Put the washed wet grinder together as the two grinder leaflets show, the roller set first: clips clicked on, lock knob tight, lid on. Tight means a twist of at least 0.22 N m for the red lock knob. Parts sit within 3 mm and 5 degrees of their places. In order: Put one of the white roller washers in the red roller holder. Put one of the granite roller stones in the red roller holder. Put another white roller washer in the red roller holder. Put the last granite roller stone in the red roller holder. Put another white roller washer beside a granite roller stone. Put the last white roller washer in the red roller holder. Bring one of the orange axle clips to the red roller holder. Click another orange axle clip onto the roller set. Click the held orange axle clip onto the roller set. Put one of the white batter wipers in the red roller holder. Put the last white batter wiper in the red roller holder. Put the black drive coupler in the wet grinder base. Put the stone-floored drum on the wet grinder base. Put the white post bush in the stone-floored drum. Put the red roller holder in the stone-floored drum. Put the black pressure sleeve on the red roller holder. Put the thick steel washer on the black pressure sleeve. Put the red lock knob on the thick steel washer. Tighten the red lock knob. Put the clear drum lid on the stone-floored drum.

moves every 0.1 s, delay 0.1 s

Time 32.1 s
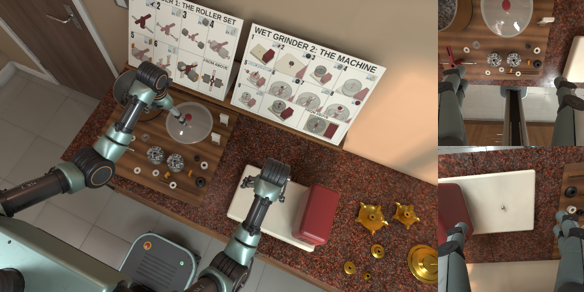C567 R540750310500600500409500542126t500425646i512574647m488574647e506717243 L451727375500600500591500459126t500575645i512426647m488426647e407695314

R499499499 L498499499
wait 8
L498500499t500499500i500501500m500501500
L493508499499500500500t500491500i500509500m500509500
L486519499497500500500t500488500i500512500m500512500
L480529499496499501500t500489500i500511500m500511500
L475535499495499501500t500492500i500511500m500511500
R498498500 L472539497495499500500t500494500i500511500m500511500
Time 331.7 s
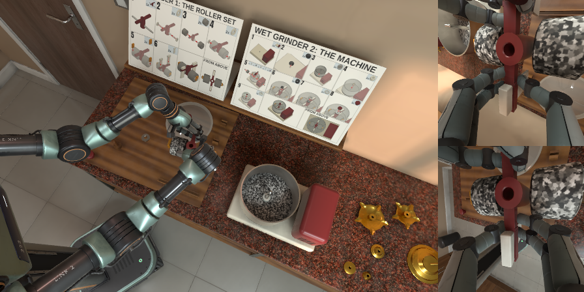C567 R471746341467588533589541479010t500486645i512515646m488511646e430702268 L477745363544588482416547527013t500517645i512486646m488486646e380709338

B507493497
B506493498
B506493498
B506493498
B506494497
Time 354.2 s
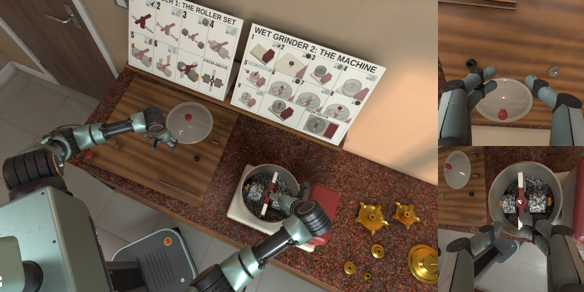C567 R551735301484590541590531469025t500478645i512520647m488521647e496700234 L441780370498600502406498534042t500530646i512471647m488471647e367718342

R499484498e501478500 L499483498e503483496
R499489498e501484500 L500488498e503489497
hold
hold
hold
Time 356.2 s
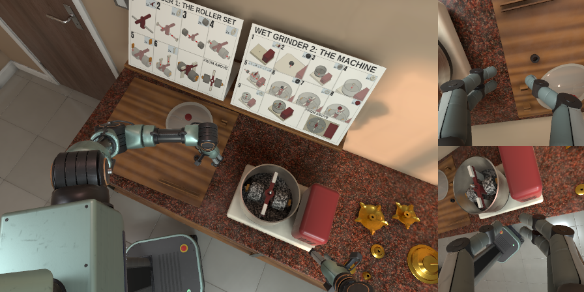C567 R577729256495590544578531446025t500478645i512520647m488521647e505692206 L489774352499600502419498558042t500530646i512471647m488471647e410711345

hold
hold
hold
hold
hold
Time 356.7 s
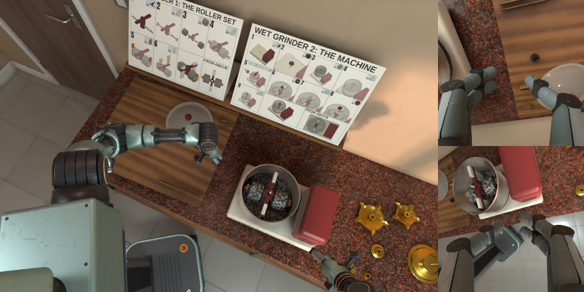C567 R578730256495590544578531446025t500478645i512520647m488521647e506692206 L490774352499600502418497558042t500530646i512471647m488471647e411711344

hold
L494507504500498500500
L490516508500496500500
L485523512499494500500
L482528515499493500500
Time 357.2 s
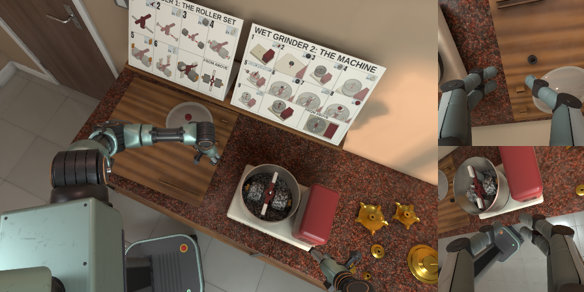C567 R578730256495590544578531446025t500478645i512520647m488521647e506692206 L487778354498600502417498555042t500530646i512471647m488471647e409710345

L478532518499492499500
L477532518500491499500
L479528517500492499500
L483523513500493499500
L487518510500495499500
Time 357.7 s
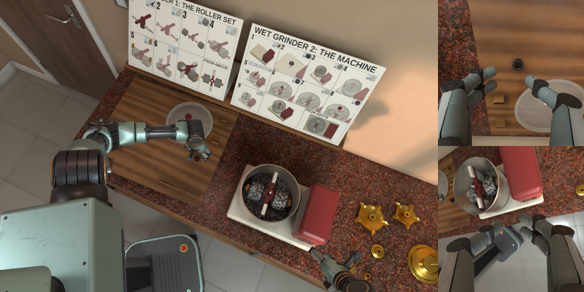C567 R577730256495590544578531446025t500478645i512520647m488521647e506692206 L475796365499600500409499541042t500530646i512471647m488471647e404708346

L491512506500497499500
L494505502
L497501500
hold
hold
hold
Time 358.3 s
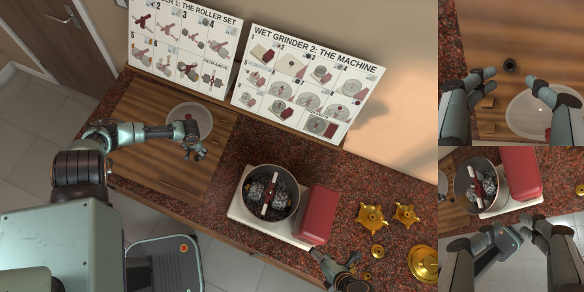C567 R578730256495590544578531446025t500478645i512520647m488521647e506692206 L472801367500600500407500537042t500530646i512471647m488471647e403708345

hold
L500498498
hold
L500498498
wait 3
L500507500500499500500
L500516500
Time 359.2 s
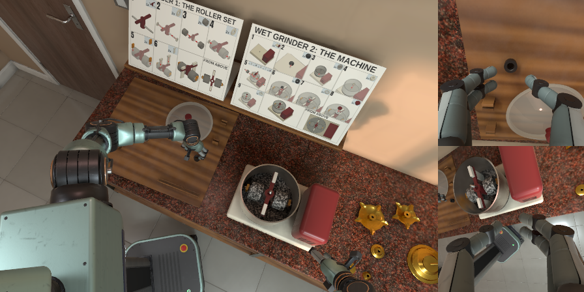C567 R578730256495590544578531446025t500478645i512520647m488521647e506692206 L473801367500600500407500537042t500530646i512471647m488471647e404709345

L500521500
L500521500
L500520499501500500500
L499520499
L499517499
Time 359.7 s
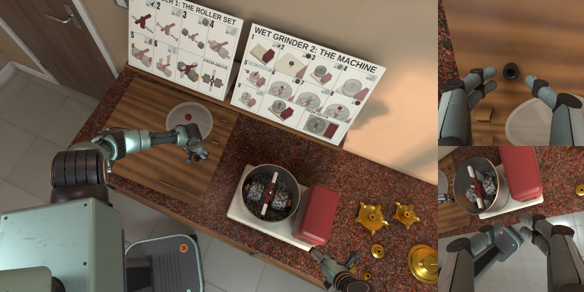C567 R578730256495590543578531446025t500478645i512520647m488521647e506692206 L473812367500600500407500536042t500530646i512471647m488471647e409714339

L499512499
L499506499
hold
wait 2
Lt500494500i500506500m500505500
hold
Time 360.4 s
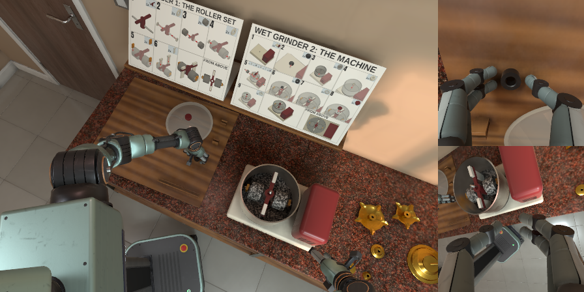C567 R578730256495590544578531446025t500478645i512520647m488521647e506692206 L473818367500600500407500536042t500530646i512471647m488471647e413717336

Lt500494500i500506500m500505500
Lt500494500i500506500m500505500
Lt500494500i500506500m500505500
Lt500494500i500506500m500505500
Lt500499500i500501500m500506500
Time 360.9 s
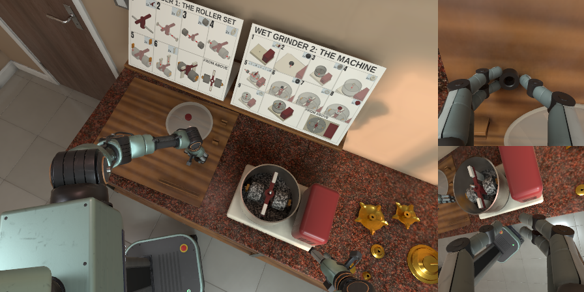C567 R578730256495590544578531446025t500478645i512520647m488521647e506692206 L473818367500600500407500536025t500521646i512480647m488478647e413717336

Lt500494498i500505498m500504499
Lt500489496i500509497m500507498
Lt500485494i500511496m500509496
hold
Lt500485494i500512496m500511496
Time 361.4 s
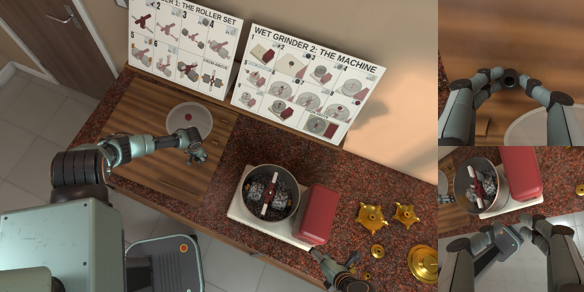C567 R578730256495590544578531446025t500478645i512520647m488521647e506692206 L473818367500600500407500536022t500520646i512481647m488480647e413717336

Lt500486495
hold
hold
L500487499
L503475499
L514470496501503502500
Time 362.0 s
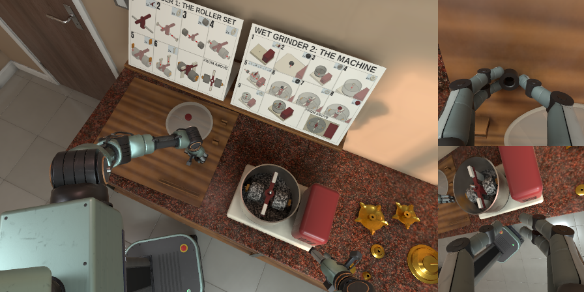C567 R578730256495590544578531446025t500478645i512520647m488521647e506692206 L473818367500600500407500536021t500519645i512481647m488480647e412716337

L527470493501506503500
L538468492501507503500
L542469491502507503500
L542468490502506503500
L541467489502506503500
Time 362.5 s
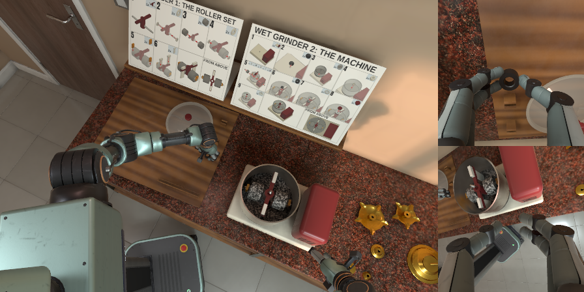C567 R577730256495590543578531446025t500478645i512520647m488521647e506692206 L486802365496600502410496544021t500519645i512481647m488480647e420717337

L539466489503506503500
L539465488503506502500
L538465488503505502500
L538465486503504501500
L537467484503504501500
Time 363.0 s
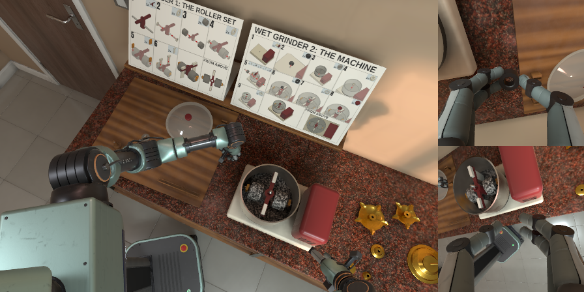C567 R577730256495590543578531446025t500478645i512520647m488521647e506692206 L511782359491599508417488554021t500519645i512481647m488480647e440718331

L538467482503504500500
L538470478503504499500
L538474474502503498500
L537479470500502498500
L535484466498501497500
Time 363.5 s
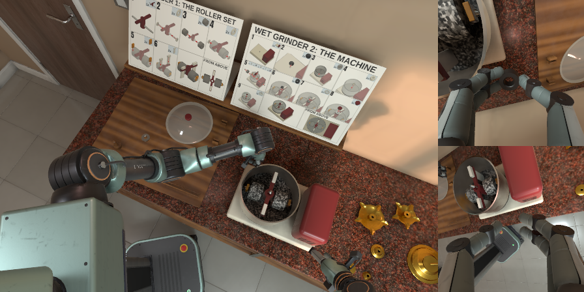C567 R578730256495590543578531446025t500478645i512520647m488521647e505692206 L533766349493599513421486559021t500519645i512481647m488480647e460715321

L533490462496501497500
L530494460494501497500
L525497463494500497500
L519498467494499497500
L513498475495499498500
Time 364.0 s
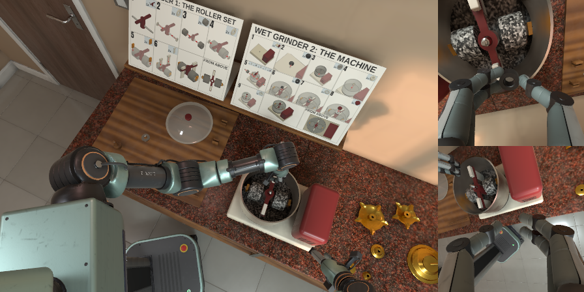C567 R578730256495590544578531446025t500478645i512520647m488521647e505692207 L551761329497600506421495561021t500519645i512481647m488480647e474709310

L509498483497499498500
L504499491498500499500
hold
hold
hold
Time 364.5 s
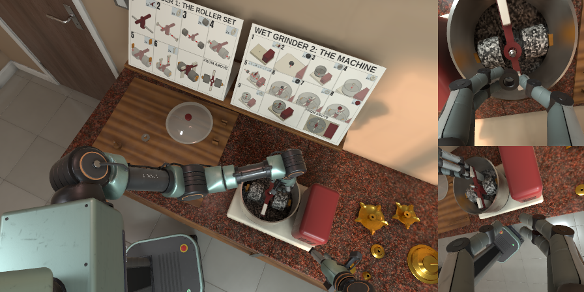C567 R578730256495590544578531446025t500478645i512520647m488521647e505692206 L556761321500600500421500561021t500519645i512481647m488480647e477706306

hold
hold
L498499500
hold
L498499500
L498499500
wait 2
L497500498
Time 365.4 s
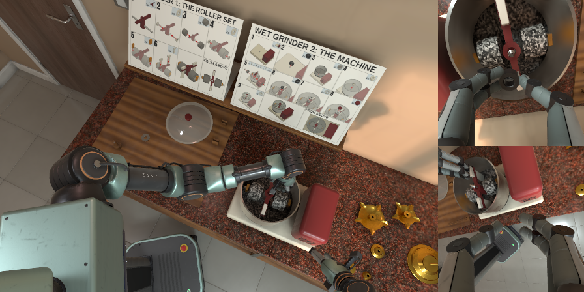C567 R578730256495590544578531446025t500478645i512520647m488521647e505692206 L556761321500600500421500561021t500519645i512481647m488480647e477707307

L496501496
L496501495
L496501495
L495501495
L495501496
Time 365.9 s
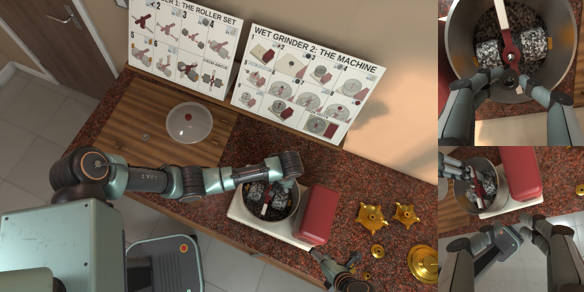C567 R578730256495590544578531446025t500478645i512520647m488521647e505692206 L554762320500600500421500561021t500519645i512481647m488480647e476708306

L495501496
L496501496
L496502496
L495501496
L495501496
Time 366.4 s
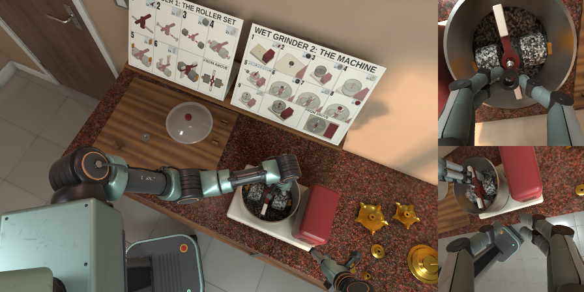C567 R578730256495590544578531446025t500478645i512520647m488521647e505692206 L552764318500600500421500561021t500519645i512481647m488480647e474710304

L496501496
L496501496
L495502496
L496503497
L497503497500500499500
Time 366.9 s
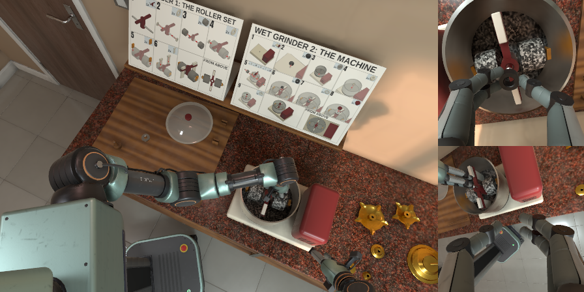C567 R578730256495590544578531446025t500478645i512520647m488521647e505692206 L550765316500600500421500561021t500519645i512481647m488480647e472712303

L498503498
L499504499
L499505500
L499504500
L499504499
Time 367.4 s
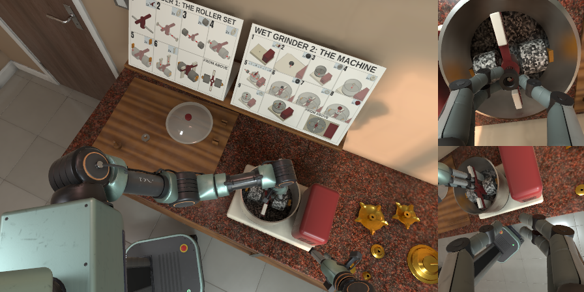C567 R578730256495590544578531446025t500478645i512520647m488521647e505692206 L550768315500600500421500561021t500519645i512481647m488480647e471712302

L499504499
L498504499
L498504500
L499504500
L499504499
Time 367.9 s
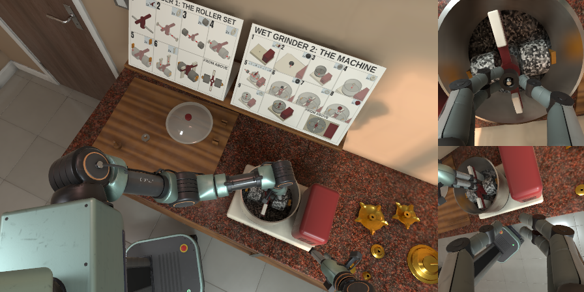C567 R578730256495590544578531446025t500478645i512520647m488521647e505692206 L550771315500600500421500561021t500519645i512481647m488480647e471712302

L499505499
L499504499
L499504500
L498504500
L498504499
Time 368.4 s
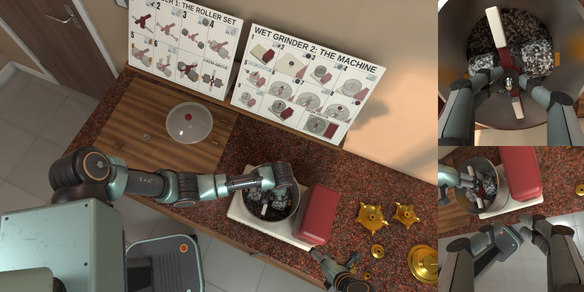C567 R578730256495590544578531446025t500478645i512520647m488521647e505692206 L550774315500600500421500561021t500519645i512482647m488480647e471712302

L499504499
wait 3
Lt500493498i500506498m500506498
Lt500501500i500501500m500501500
Lt500501500i500498500m500498500
Lt500502500i500497500m500497500
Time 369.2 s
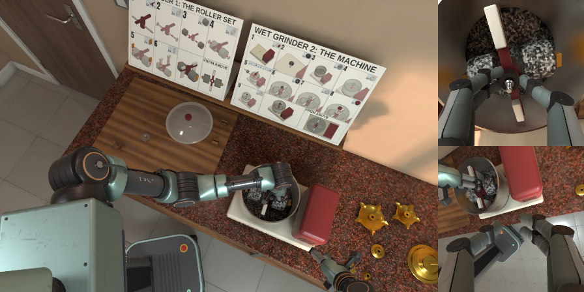C567 R578730256495590544578531446025t500478645i512520647m488521647e505692206 L550775315501600500421500561023t500520646i512481647m488480647e471712302

Lt500503500i500496500m500496500
Lt500508500i500491500m500493500
Lt500508500i500488500
Li500493500
Li500498500
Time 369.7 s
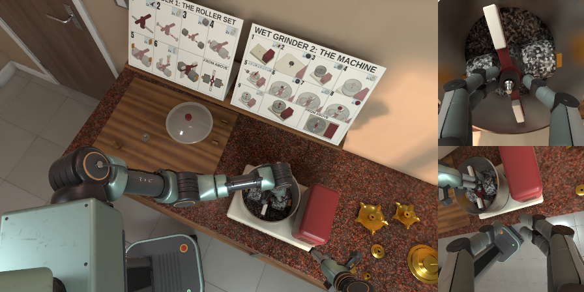C567 R578730256495590544578531446025t500478645i512520647m488521647e505692206 L550776315500600500421500561038t500528646i512473647m488473647e471712302

hold
L498493500
L498482500
L499473499
L499469499
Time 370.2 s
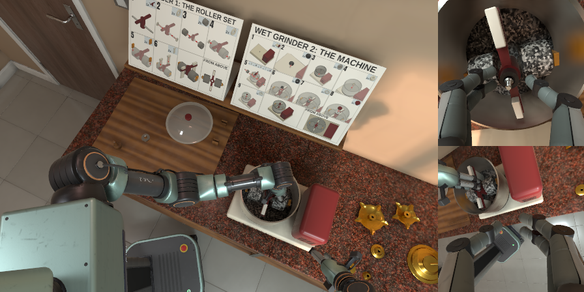C567 R578730256495590544578531446025t500478645i512520647m488521647e505692206 L550772315500600500421500561042t500530646i512471647m488471647e471713302

L499470499
L499476500
L499485500
L499493500
hold
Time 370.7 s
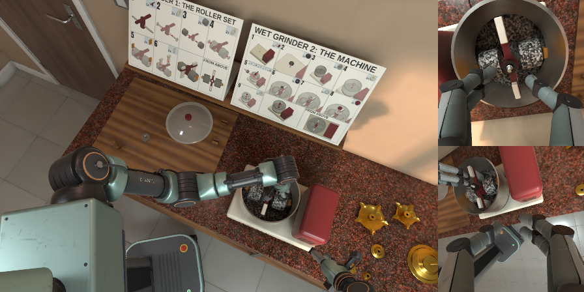C567 R578730256495590544578531446025t500478645i512520647m488521647e505692206 L550760315501600500421500561042t500530646i512471647m488471647e472712302

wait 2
Lt500502501i500498501m500498501
Lt500513503i500487503m500487503
Lt500526504i500476503m500476503
Lt500537500i500464500m500463500
Lt500532496i500467497m500467497
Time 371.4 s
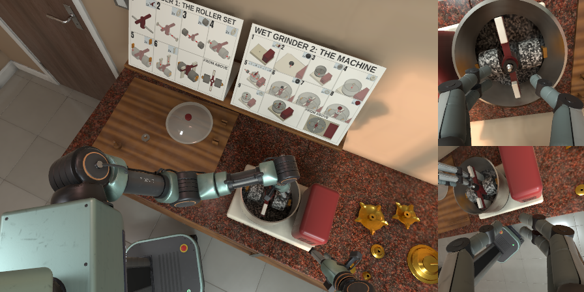C567 R578730256495590544578531446025t500478645i512520647m488521647e505692206 L550759315500600500421500561068t500543649i512459650m488459650e472712302

Li500479496
hold
hold
hold
L490499508499499501500t500491500i500508500m500508500
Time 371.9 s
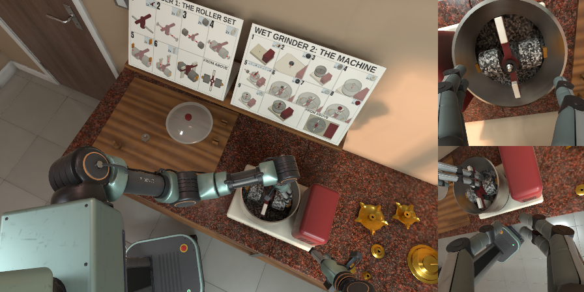C567 R578730256495590544578531446025t500478645i512520647m488521647e505692206 L550759315500600500421500561126t500575646i512426647m488426647e472712302

L481499518498497501500t500487500i500512500m500512500
L473500527497496502500t500488500i500511500
L467501532496495502500t500492499i500511499m500510499
L462502537496494502500t500494500i500511500m500510500
L459504537496494502500t500495500i500511500m500511500
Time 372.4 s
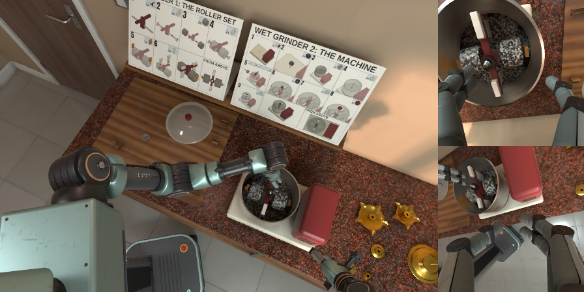C567 R578730256495590544578531446025t500478645i512520647m488521647e505692206 L540760326498600496417501556103t500561646i512441647m488440647e464716312

L458506535496495501500t500494500i500512499m500511500
L457508533496495501500t500493500i500512496m500511498
L457510530497495501500t500492500i500512490m500511493
L456513529497495501500t500492500i500512486m500512487
L456516527497495502500t500492496i500504493m500510486
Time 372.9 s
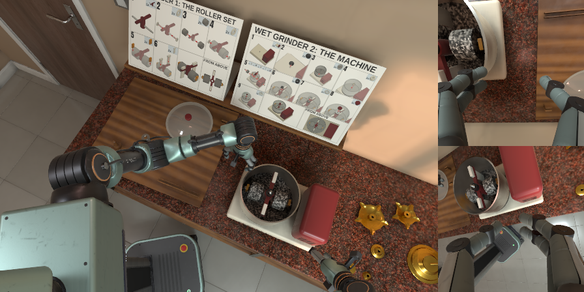C567 R578730256495590544578531446025t500478645i512520647m488521647e505692206 L517764345497599489412502547075t500551646i512460642m488458644e442717334

L455519525498494502500t500491493i500504494m500504494
L456521523498494502500t500491490m500502496
L457521522498494502500t500494492i500502497
L456522522499494502500t500497494
L456522520500494501500t500497495
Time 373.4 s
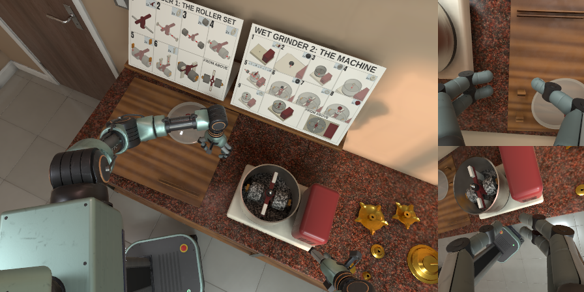C567 R577730256495590544578531446025t500478645i512520647m488521647e506692206 L493775359495598483407501537051t500537636i512469631m488468631e419708349

L455521520500493501500t500497496
L455520520500493501500t500499501i500502499m500502499
L455519520500493501500t500501501i500499500m500500499
L454519520501492501500t500499498i500499500m500499500
L454518519502492501500t500499497
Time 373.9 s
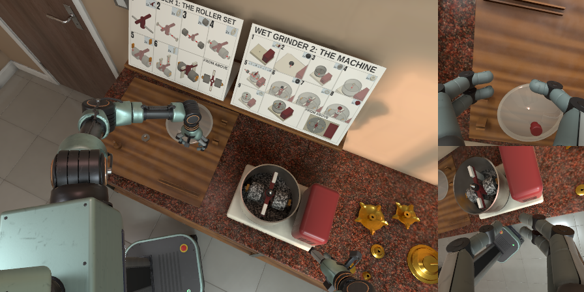C567 R577730256495590544578531446025t500478645i512520647m488521647e506692206 L468787370495598482403499525048t500534632i512469630m488469630e403695358

L452518519502492501500t500499498
L451517520502491500500
L453514519503491500500
L451513519504492500500
L451513518505492499500
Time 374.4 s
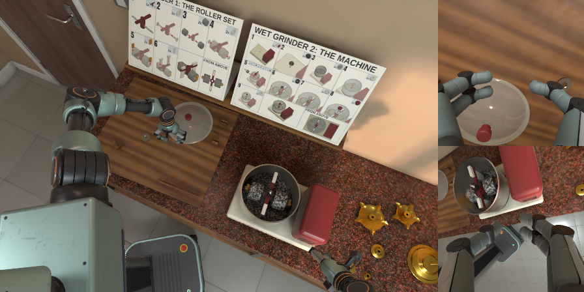C567 R578730256495590544578531446025t500478645i512520647m488521647e506692206 L445797381496599485401498510048t500533630i512468630m488468630e394685361

L451512517506491499500
L451510517506491499500
L456508515506492499500
L462506512506493500500
L471504508504494500500
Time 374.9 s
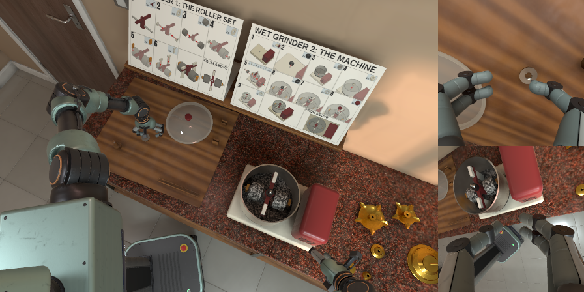C567 R577730256495590544578531446025t500478645i512520647m488521647e506692206 L416804392500600495400499492048t500533630i512468630m488468630e386681360

L479502505503496500500
L489501502502498500500
L497499500
hold
L500499499
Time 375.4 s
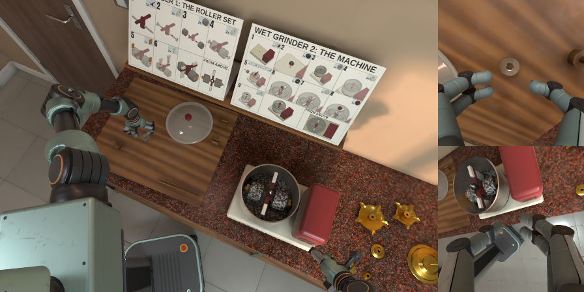C567 R577730256495590544578531446025t500478645i512520647m488521647e506691206 L407806395500600500401500485048t500533630i512468630m488468630e384680358

L499501499
L500507499
L501515499
L501520499
L501521500
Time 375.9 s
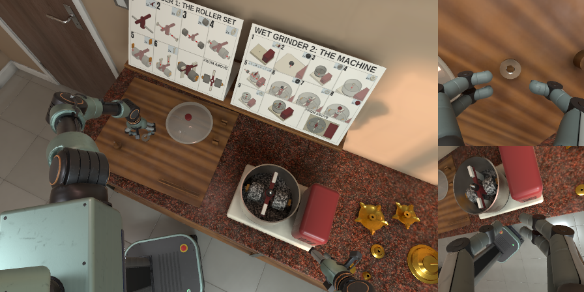C567 R577730256495590544578531446025t500478645i512520647m488521647e506691206 L407811395500600500401500485048t500533630i512468630m488468630e384686355

L500521499
L500520499
L499516499
L499512499
L499506499
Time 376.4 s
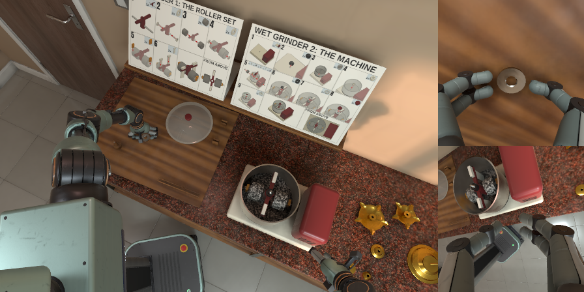C567 R578730256495590543578531446025t500478645i512520647m488521647e506691206 L407822395500600500401500485048t500533630i512468630m488468630e392700349

hold
L499499499
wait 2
Lm500501500
Lt500496500i500505500m500505500
hold
Li500505500m500505500
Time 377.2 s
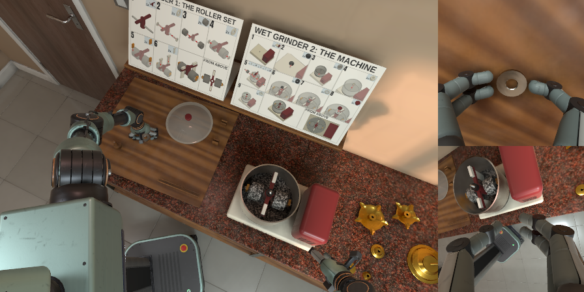C567 R578730256495590544578531446025t500478645i512520647m488521647e506691206 L408823395500600500401500485044t500531630i512470630m488470630e394702348

Lt500494500i500505500m500505500
Li500505500m500505500
L499500499i500505500m500505500
Lt500502500i500500501m500501500
Lt500499498i500502499m500502499
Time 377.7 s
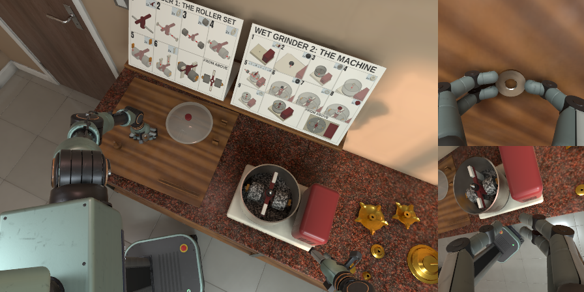C567 R577730256495590544578531446025t500478645i512520647m488521647e506691206 L407823395500600500401500485035t500527630i512475631m488475631e394702348

Lt500498498
Lt500496499i500503499m500503499
L499499499
hold
hold
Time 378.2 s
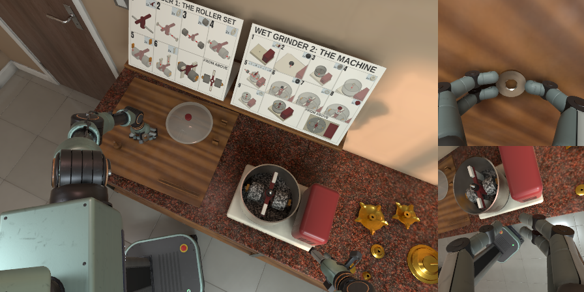C567 R578730256495590544578531446025t500478645i512520647m488521647e506691206 L407823395500600500401500485034t500527629i512476630m488475630e394702348

L500488500
L503477499500501499500
L517476495498503499500t500495498i500504499m500504499
L532480491495504498500m500505499
L543482490494505497500t500494498i500504499m500506498
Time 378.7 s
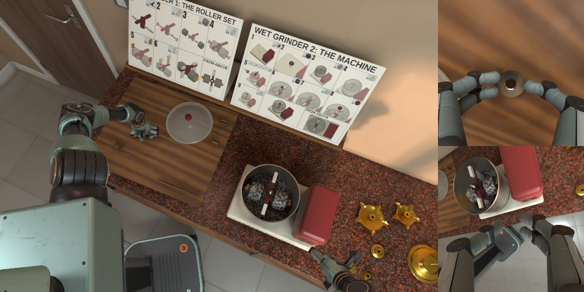C567 R577729256495590544578531446025t500478645i512520647m488521647e506691206 L413815394501600498401501488032t500526629i512479630m488475631e388695351

L549485490493506497500m500507498
L550487489494506497500t500497499i500501500m500506498
L549489489496505497500t500498500i500499501
L549491489496505497500
L549492488497506497500t500498499
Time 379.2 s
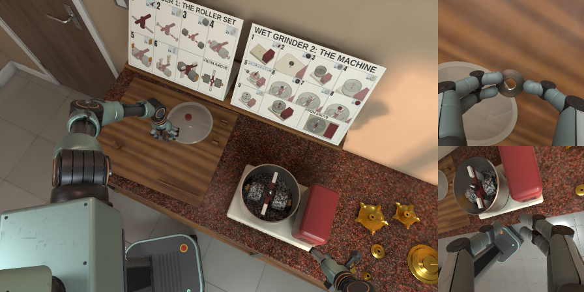C567 R578730256495590543578531446025t500478645i512520647m488521647e506691206 L440809389505599487400505498030t500525630i512481630m488475631e395695355

L549493486499506497500m500505498
L550495484499505498500
L549496482500505499500t500496499i500501500m500506498
L547496481502505499500
L547494479504505500500
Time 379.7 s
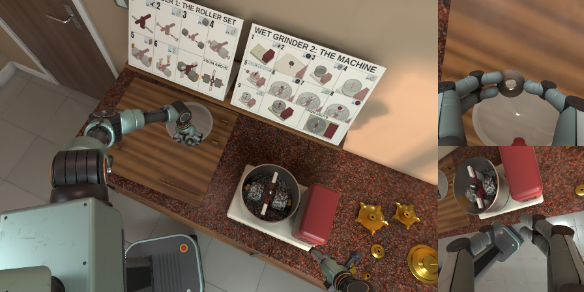C567 R578730256495590543578531446025t500478645i512520647m488521647e506692206 L467806381507599484401509509030t500526630i512481630m488476631e407704351

L547493478504505500500
L547491479505505500500
L547487479505505500500
L545482481505504500500
L544478482505504500500
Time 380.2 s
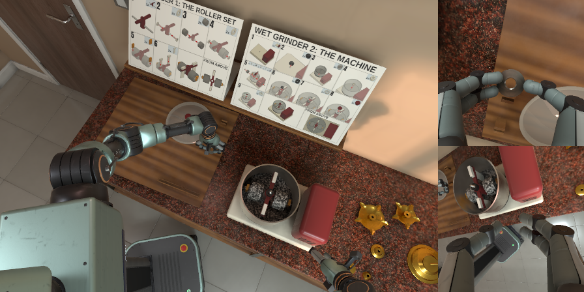C567 R578730256495590543578531446025t500478645i512520647m488521647e506692206 L494802370506600492402507519030t500526630i512481630m488475631e422713343

L541474483505504501500
L541470484504504501500
L538467485503503500500
L537465484502503500500
L536465483501503501500
